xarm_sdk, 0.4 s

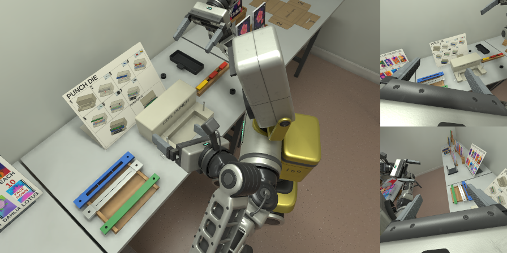R 314 -129 1354, 37 86 -36, 89 -44 -13, 110. L 281 174 1321, 73 -57 -38, -69 -63 -35, 110. Base. Camera 176 498 1863, 13 -54 -83, -98 -22 0
right.set_servo_cartesian([313.6, -128.9, 1353.9, -160.0, -67.6, 45.2])
right.set_gripper_position(850)
left.set_servo_cartesian([281.2, 174.2, 1321.0, -137.3, -58.5, -85.4])
left.set_gripper_position(850)
base.move(0.0, 0.0, 0.0)

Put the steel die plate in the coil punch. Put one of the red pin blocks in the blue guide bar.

right.set_servo_cartesian([313.8, -129.0, 1353.9, -160.0, -67.6, 45.2])
left.set_servo_cartesian([281.3, 174.1, 1321.0, -137.3, -58.5, -85.4])
base.move(0.1, 0.0, -13.3)
